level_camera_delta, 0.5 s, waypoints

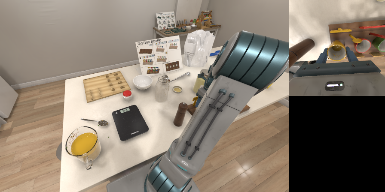R 337 533 484, 0 100 0, 92 0 40, 58. Base. Head -24 44. Camera 642, 0 69 72, 100 0 0

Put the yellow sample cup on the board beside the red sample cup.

R518519497500501500490 B500500500
